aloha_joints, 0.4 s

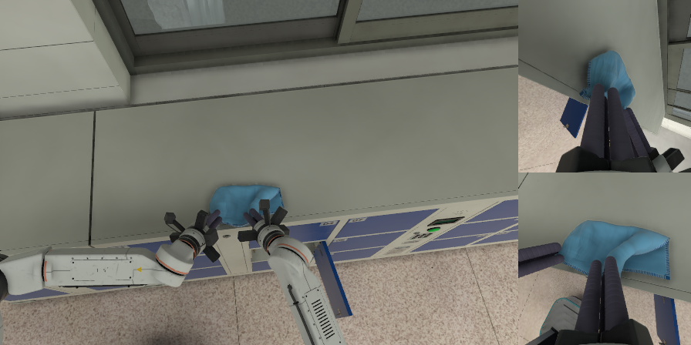R joints 130 82 62 108 -56 -61 -26, 652 -360 1055, 60 44 -67, 78 -50 37, 9. L joints 116 -2 79 87 -90 -74 9, 642 -262 1056, 68 -29 -67, 63 -23 74, 9. Torso joints 654. Camera 343 -408 2153, 37 3 -93, 6 -100 0
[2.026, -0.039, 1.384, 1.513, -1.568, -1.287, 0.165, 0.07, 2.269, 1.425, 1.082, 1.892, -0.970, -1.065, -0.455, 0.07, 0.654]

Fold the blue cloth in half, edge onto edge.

[2.033, -0.041, 1.384, 1.507, -1.556, -1.293, 0.166, 0.00, 2.275, 1.417, 1.084, 1.885, -0.966, -1.071, -0.446, 0.03, 0.654]
